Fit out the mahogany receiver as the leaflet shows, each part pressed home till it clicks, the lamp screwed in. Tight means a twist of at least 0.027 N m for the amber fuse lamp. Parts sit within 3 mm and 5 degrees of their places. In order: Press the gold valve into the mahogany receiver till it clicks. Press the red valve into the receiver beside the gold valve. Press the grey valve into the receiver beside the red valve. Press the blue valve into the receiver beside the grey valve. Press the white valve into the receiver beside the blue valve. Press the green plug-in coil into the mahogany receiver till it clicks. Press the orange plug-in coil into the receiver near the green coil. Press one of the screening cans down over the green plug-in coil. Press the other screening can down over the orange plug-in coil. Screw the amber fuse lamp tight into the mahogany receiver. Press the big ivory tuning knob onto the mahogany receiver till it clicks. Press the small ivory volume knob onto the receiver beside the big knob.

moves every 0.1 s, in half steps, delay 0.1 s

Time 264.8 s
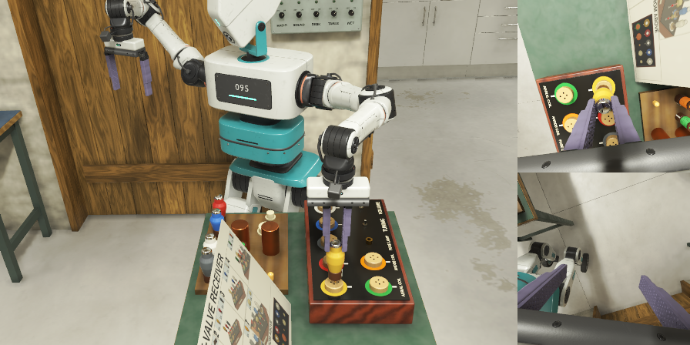C530 R390646650500600500413500549128e394598723 L538683483500600500400500506027e570624550

L497500499
L497502499
L497504499
L498508501
L498510501
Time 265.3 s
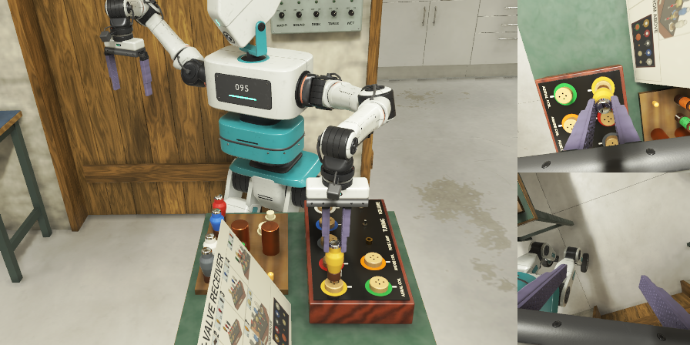C530 R390646650500600500413500549128e394598723 L537683483500600500400500506027e570624550

L500510500
L500510500
L500512500
L500516500
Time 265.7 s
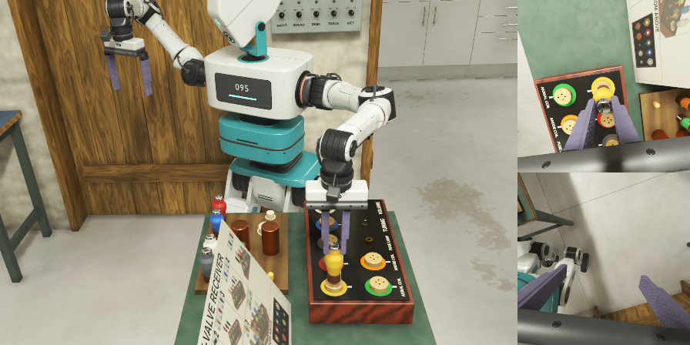C530 R390646650500600500413500549128e394598723 L537685483500600500400500506027e570625550

L500518500
L500518500
L500522500
L499526498
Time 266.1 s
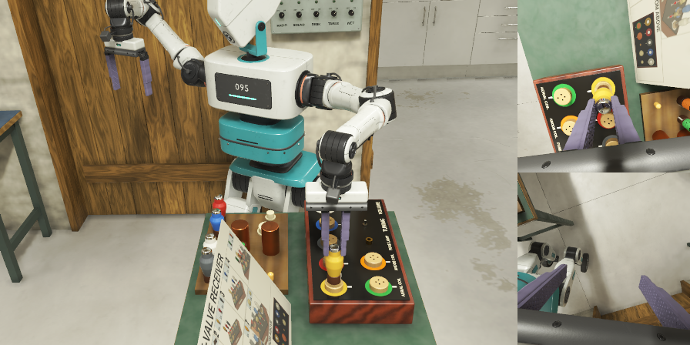C530 R390646651500600500413500549128e394598723 L537686483500600499400501506027e570626550

L499528498
L499526498
L500530500
L500532500
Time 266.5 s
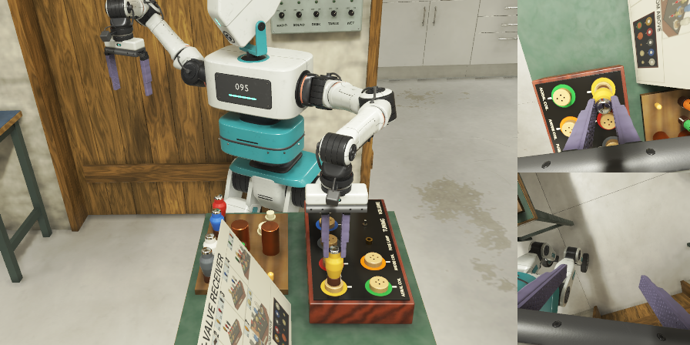C530 R390646651500600500413500549128e394598723 L537687483500600499400500506027e570626550

L499532498503502501500
hold
hold
L500516500
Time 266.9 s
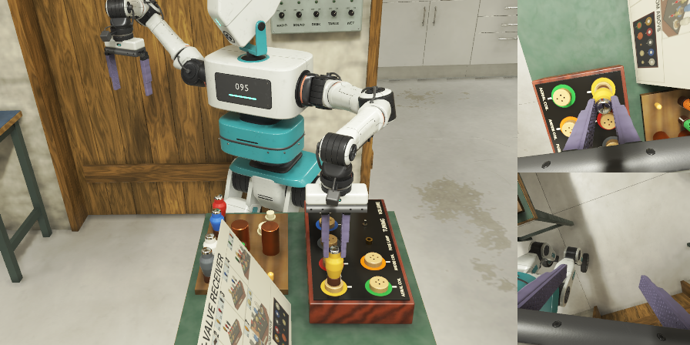C530 R390647651500600499413500549128e394598723 L537687483500600499400500506027e570626550

L500502500503500501513
L500498500
L498498501
hold
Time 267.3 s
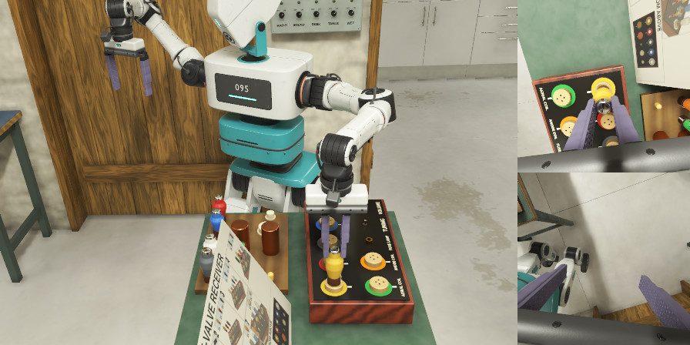C530 R390646650500600500413500549128e394598723 L537687483500600500400500506035e570626550

hold
hold
L500478500
L499450503500502500500
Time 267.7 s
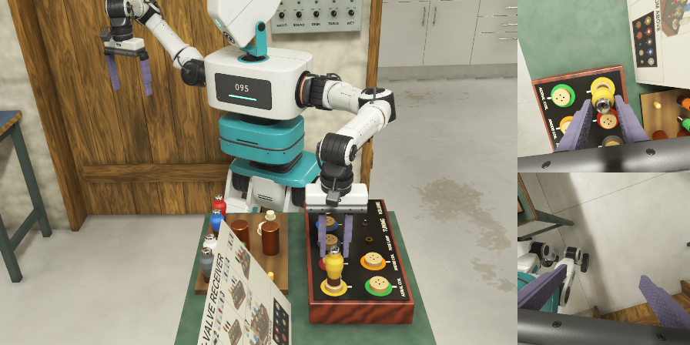C530 R390646650500600500413500549128e394598723 L537687483500600501400500506040e570626550

L491424512500508500500
L479416527500516500500e496458512
L458438551500526500500
L441470573500532500508
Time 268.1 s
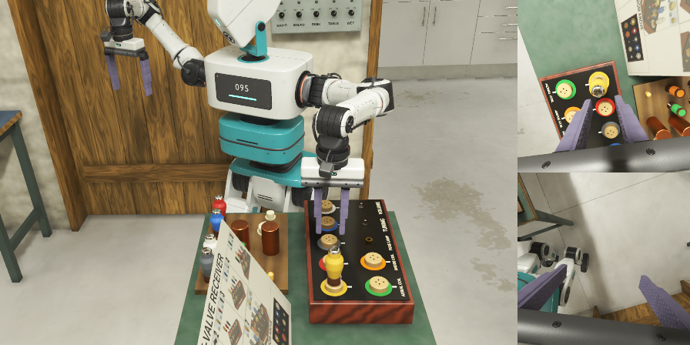C530 R390646650500600500413500549128e394598723 L535673486500600500401500512040e569620551

L434498584500534500500
L433512587500536500500
L430516586500536500500
L430516586503534501500
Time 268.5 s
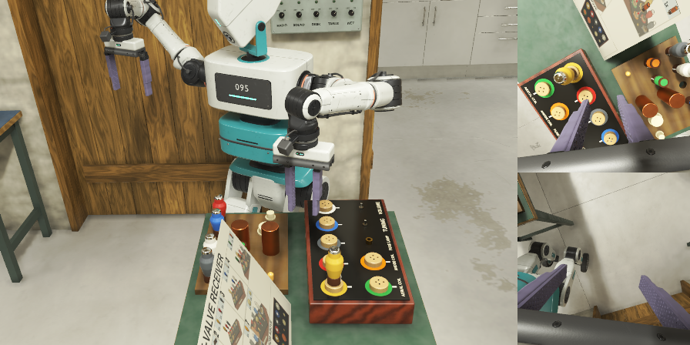C530 R390646650500600500413500549128e394598723 L519670505500600499408501540048e574618554

L429518587503534501500e493494500
L429520587503536501500e485490498
L431518588503536501500
L430516586503536501500
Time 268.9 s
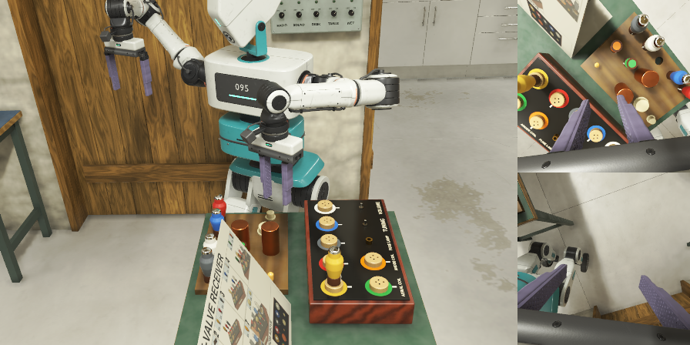C530 R390646650500600500413500549128e394598723 L504674524500600499422501563048e573617554

L430516586501534502500
L430518586501534502500e455490492
L432516585501536502500e449486493
L432516585500536500500e440488494
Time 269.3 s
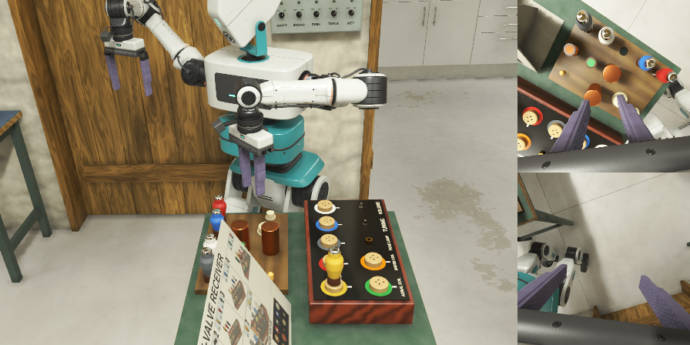C530 R390646650500600500413500549128e394598723 L489677542500600499441501581048e565615552

L430516586503534501500e433492494
L430518586503534501500e428494497
L434522584501536502500e425496499
L436532580501534502500e424502501
